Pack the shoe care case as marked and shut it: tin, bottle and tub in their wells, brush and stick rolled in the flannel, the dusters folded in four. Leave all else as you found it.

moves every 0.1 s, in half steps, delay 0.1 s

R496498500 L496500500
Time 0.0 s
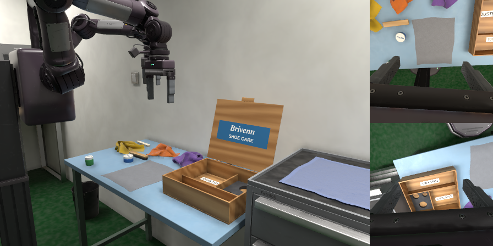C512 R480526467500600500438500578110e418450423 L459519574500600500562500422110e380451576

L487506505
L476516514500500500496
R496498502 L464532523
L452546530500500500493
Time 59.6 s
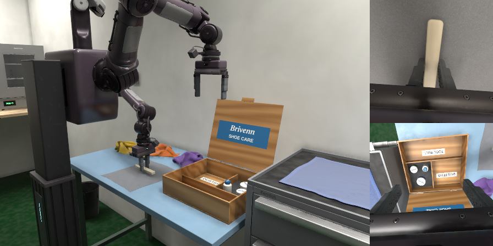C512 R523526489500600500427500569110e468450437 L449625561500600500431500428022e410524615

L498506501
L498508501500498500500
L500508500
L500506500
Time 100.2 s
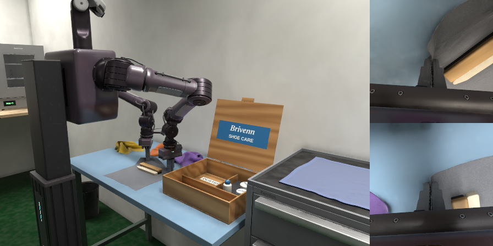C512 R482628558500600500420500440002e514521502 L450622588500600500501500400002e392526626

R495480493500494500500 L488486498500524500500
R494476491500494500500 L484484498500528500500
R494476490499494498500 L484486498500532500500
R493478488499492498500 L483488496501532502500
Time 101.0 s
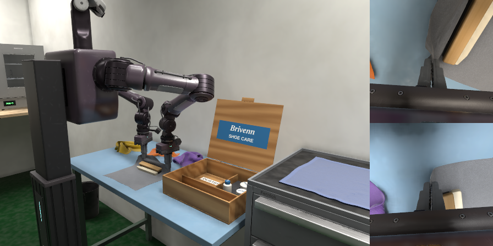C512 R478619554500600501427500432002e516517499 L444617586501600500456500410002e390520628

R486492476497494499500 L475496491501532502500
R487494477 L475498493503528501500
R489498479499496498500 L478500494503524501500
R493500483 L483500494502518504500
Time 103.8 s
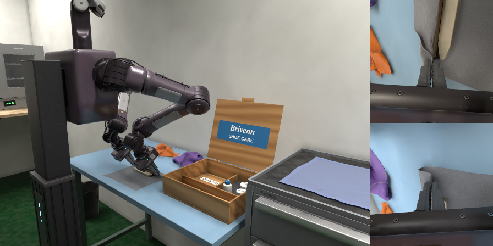C512 R467622542539582541444557440002e512529502 L433621575539582542443557441002e421523604

hold
hold
L496502500
R493502499 L496504495498500501500
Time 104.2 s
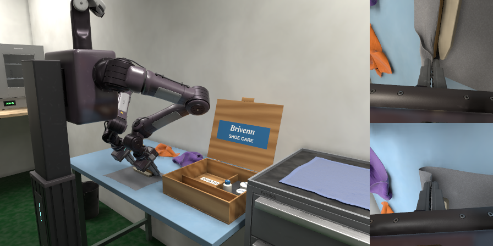C512 R467622542540582541444557440002e512530502 L433622575539582543443558441002e421523603

R488504498502500499500 L496506491497500499500
R491504499
hold
L496506495
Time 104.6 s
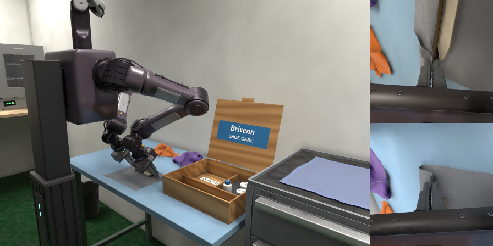C512 R466622542540581542444558441002e511531503 L433622575540582542444558441003e421523603

hold
L497498499500500500500
hold
hold
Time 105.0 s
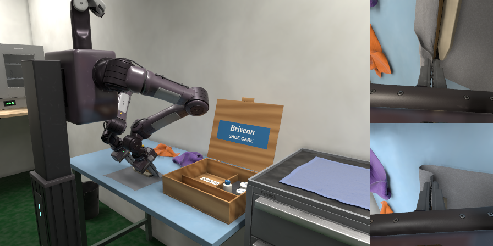C512 R466623542540582542444558441002e511531503 L433622574540581542444558441002e421523602

hold
L497500499
L497498499500500500500
hold
L497500499
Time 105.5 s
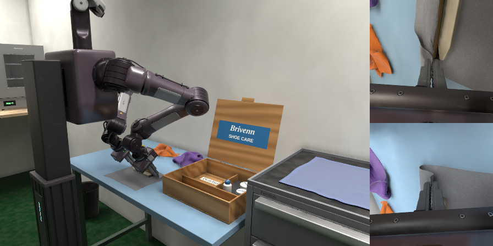C512 R466622542540582542444558441002e511531503 L433621575540581543444558441002e422523602

hold
R498498501500500500522 L497500499500500500521
hold
hold
hold
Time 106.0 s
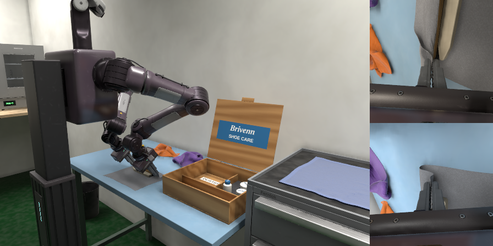C512 R466622542540582542444558441002e511530503 L433622575540581543444558441002e422523602

hold
hold
hold
hold
R497500499 L496500500498500501500
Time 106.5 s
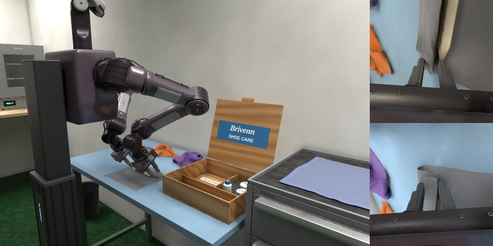C512 R466622542540582542444558441024e511530503 L433622575540581543444558441023e422523602

L496500500496500502500
Re498486516 L497500499e490494513
Re496478523 Le493496505
Re493476526
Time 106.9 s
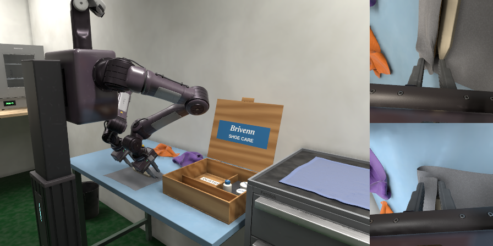C512 R466623542540582542444558441024e511529504 L433622575539582541443557440023e421522603

Re492476529
Re490474530 Le498490501
Re490474530 Le497488499
Re489474531 Le499486498
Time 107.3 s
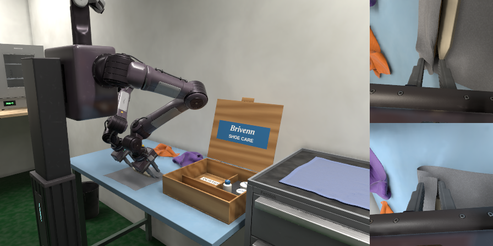C512 R466623542540582542444558441024e509524510 L433622575539582541444557440023e420520603

Re487474531 Le499486498
Re486474529 Le499484498
Re487474527 Le499484498
Re486476525 Le499484498
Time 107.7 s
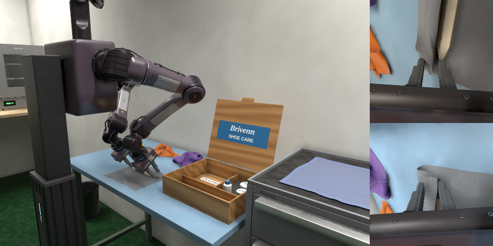C512 R466623542540582542444558441024e506519516 L433622575539582541444557440023e420518602

Re487480522 Le501484497
Re489482520 L497498499e502484495
Re494484511 Le500486496
R496498500e506490489
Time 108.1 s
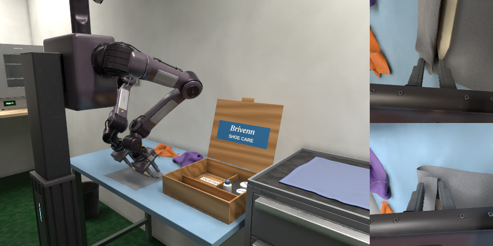C512 R466623542540582542444558441024e503515521 L433622575539582541444557440023e420514601

Re517496467
hold
Re508494488
hold
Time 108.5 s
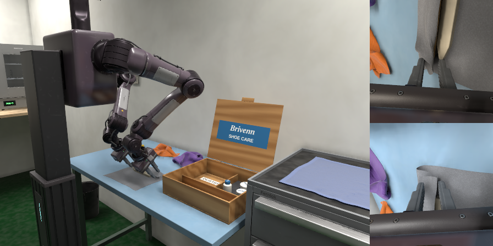C512 R466623542540582542444558441024e506515516 L433622574539582541443557440023e420513601

hold
L497498499
hold
hold
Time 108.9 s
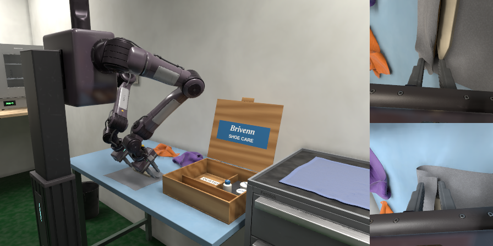C512 R466623542540582542444558441024e506514515 L433622575539582541443557440023e420513600

R493488492496496500500 L490488491502504504503e493502514
R486478486489490500505 L482480483501510508506e485504521
R480472478485484500500 L477474479501516513500e479504523
R477468475485480500507 L472470475500520517508e481502523
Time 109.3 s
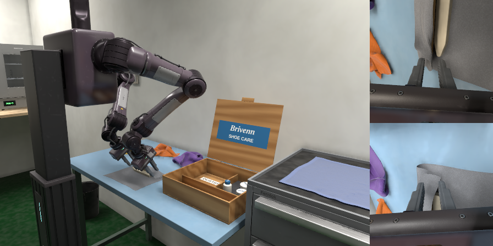C512 R464619540538584539447554435025e507514512 L431619572537584539438554444023e418514603

R478474477483476500500 L474476474500524517500e493490516
R479484480483474500500 L478486477498526516500e504474509
R480490482484474502500 L479492480498528516500
R481492484484474504505e501476519 L482492482497528514504e497472519
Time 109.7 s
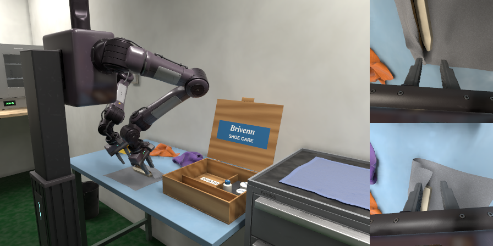C512 R459615535529590534463543418031e511512507 L425615566532589531420543459031e417511606

R481494484484472502500e500474522 L482492483495528515500e483478528
R481494486484472502500e504484505 L483494485496528517500e478484531
R482494488484472502500e508492488 L483494485496528517500e475488529
R484496487484472502504e509496479 L485494484495528515504e475490529
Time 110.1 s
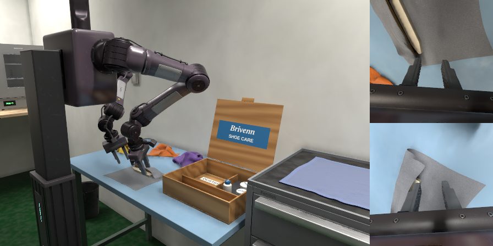C512 R456614532521593529479533408036e511509509 L423614564528593523409533474035e414508610

R484496487484472504500e507500480 L486496486495528515500e472490527
R484496487484472504500e505504481 L487498488496528517500e471496525
R485496489484472502500e503508481 L486496486496528517500e474502521
R487496488484472502504e500510485 L484496487497528514505e478504515
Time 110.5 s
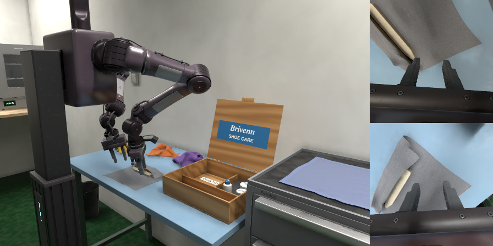C512 R452613529513597521499521402040e512509505 L420613561520597515402521494039e409507616

R487498488484474502500e500512489 L484498487497528514500e491498510
R487498488484474504500e497510493 L484498487496528517500
R486498486484472504500e497504503 L483498485496528517500
R485500484486472503503 L482500483497528514500
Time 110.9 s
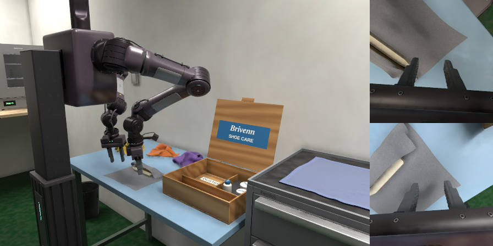C512 R449612526507599509522507403044e512512503 L416612558509599508402507518044e407506617

R486502486490470502500 L485502484497530510500
R486504486494468500500e498504505 L482504483496530506503
R484508487494468502500e498508494 L482508482497532503500e498512501
R486512486495468504500e500510489 L484512481497532503504e485524500
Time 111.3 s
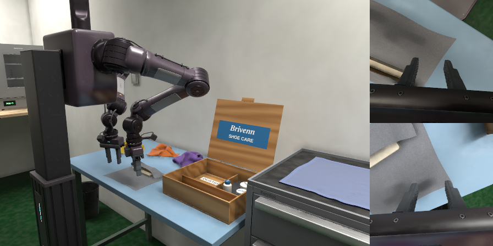C512 R447613524504600504542502409047e511512505 L413613554505600504407503537044e409506616

R487514488496468502500e499510492 L484514481498532505500e483534505
R487516488496470502503e496516491 L484516481498530505500e483532500
R487516488494472502500e498518484 L486516482497528503500e492524497
R489514489496476502500e498520479 L487516484497524503500e492522497
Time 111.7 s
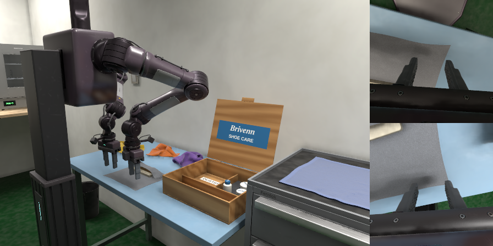C512 R444617521501600501563500422047e510515503 L410617550502600501419500559048e406512616

R493510492498482501500 L488512487499518503500e489522500
R493506494498488501500 L492506490498512501500e487516501
R497504497 L494502496500506500500e492508501
R497502499500498500500 L497500499500502500500
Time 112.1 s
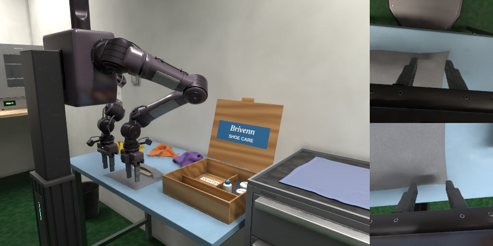C512 R443619519500600500572500431050e510518501 L408619548500600500427500569048e404517615

L499500498
hold
hold
hold
R496514500500500500503 L498516501500500500503
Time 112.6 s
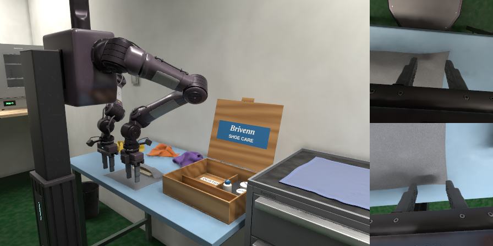C512 R443619519500600500572500431050e510519501 L408619548500600500427500569048e404517615

R493530499500500500504 L500532500500500500505e483524500
R492536497e493524483 L500538500e468536502
R493534499e492528471 L500534500e467534503
R495520498 L498520501e477520503
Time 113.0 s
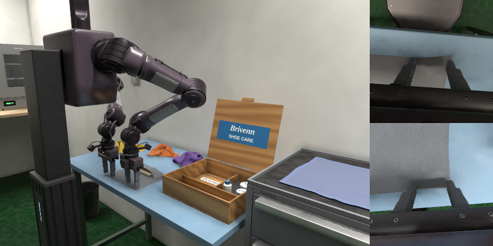C512 R442627519500600499572500431054e508524498 L409627548500600500427500569053e399524615

Le493506503
hold
hold
hold
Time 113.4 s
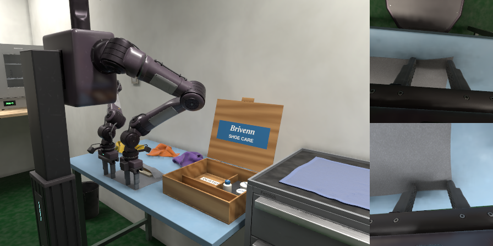C512 R442627519500600500572500431054e508525498 L409628548500600500427500569053e398525615

hold
R497502499 L497500499
R497504499 L499502498
R497504499 L499504498
R499504498 L497504499
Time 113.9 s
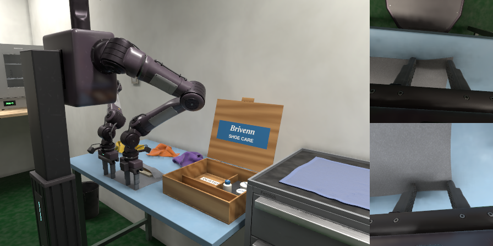C512 R442628519500600500572500431054e507525498 L409628548500600500427500569053e398525615

R499504498500500500490 L497504499499500498490
R497504499500500500490 L499504498500500500490
R497504499500500500490 L499504498500500500490
hold
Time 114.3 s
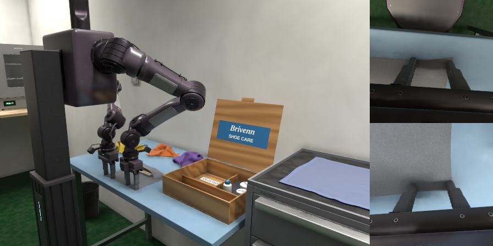C512 R442628519500600500572500431054e508525497 L409628548500600500428500569053e398525615

R499504498500500500490
R499504498500500500490 L498504501500498500490
R499504498500500500490 L498504501500498500490
R499504498500500500490 L497504499500500500490
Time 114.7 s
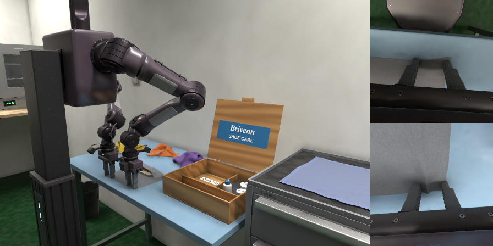C512 R441628519500600500572501431035e508525497 L409628548500600500427500569044e398525615

R501504497498500501490
R501504497497500499490 L498504501500500500490
R501504497499500498490 L498502501500500500490
R501504497500500500492 L496502502500500500490
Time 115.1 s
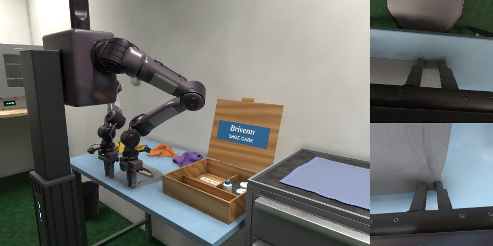C512 R441628519499600500573501431017e507525497 L409628548500600500427500569025e398525615

R503504497500502500494 L498504501500500500490
R501504497499502498495 L498504501500500500492
R502506499499500498500 L498504501500500500492
R502506499
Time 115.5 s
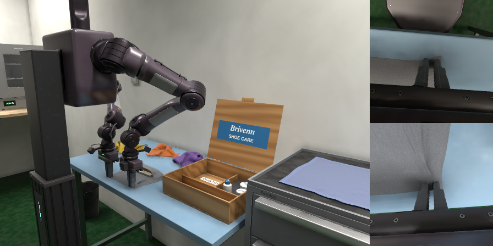C512 R441627519500600500572501431007e508524497 L409628548500600500427500569006e398525615

R502504499 L500504500500500500495
hold
hold
hold
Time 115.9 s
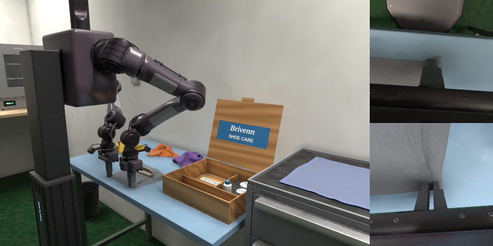C512 R441627519499600500572501431007e508524497 L409628548500600500428500569000e398525615

R498504501 L501504497
R495504504 L504504494
R490504508 L509504490
R487504512 L511504489
R487504512 L511502489
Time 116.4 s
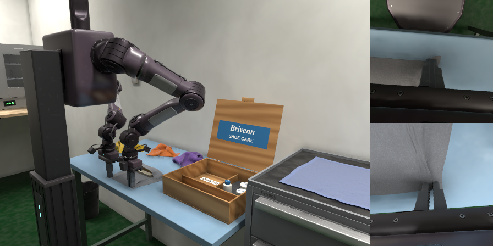C512 R440627520500600500572500431007e507526499 L410628546500600500428500569000e399526614

R489504509 L509504490
R491504506 L505504491
hold
hold
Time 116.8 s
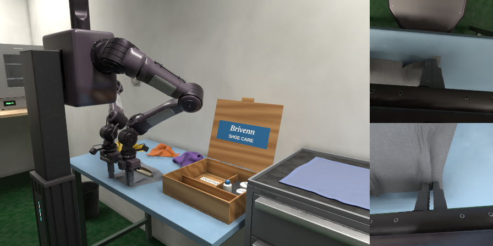C512 R439627522500600500572500431007e505527501 L412628545500600500428500569000e400527612

hold
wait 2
R497488499500500500506 L497486499500498500510
R497470499500500500534 L497468499499498498540
R498462501 L499460498499500498500
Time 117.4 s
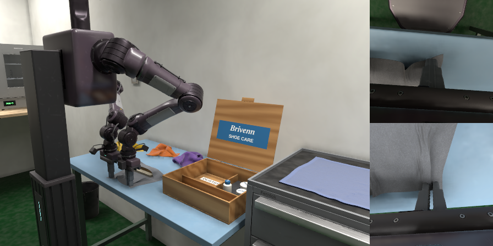C512 R438625522500600500572500431002e506526500 L412626545500600500427500568000e400526613

R498464501 L498462501
R499478498 L498476501
hold
hold
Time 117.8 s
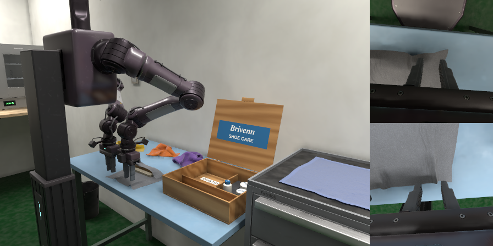C512 R439619522500600500572500431041e507524501 L412619545501600500427501568040e401524614

hold
hold
L497500499
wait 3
R507500501500500500492 L500500506500500500493
R518502501500500500472 L502502516500500500473
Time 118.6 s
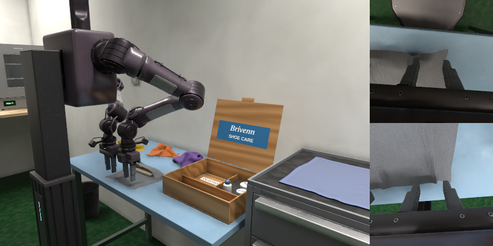C512 R439619522500600500572500431041e507524501 L412619545501600500427501568040e401524614

R531508502 L505510528
R539516501499500498466 L506518532501500502466
R536526503 L505526528
R527532502500500500472 L504532520500502500469
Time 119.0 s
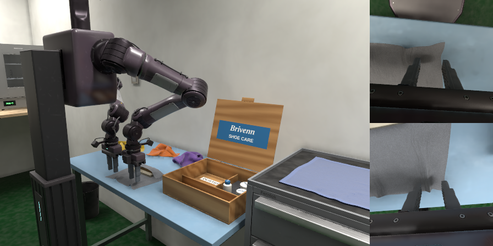C512 R446622523500600500572499431021e510521495 L413622551500600500427500569023e397522618

R515528500 L500526511
R506518500 L499516503
R500508500 L498508501
hold
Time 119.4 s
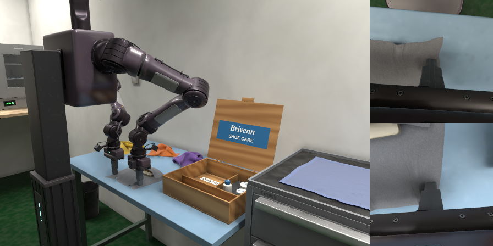C512 R450627523500600500572500431000e510521494 L414627553499600500428500569000e396523618

R498500501
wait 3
L499500498
R497500499
R497502499
R499504498 L497502499
R496504495 L495502498
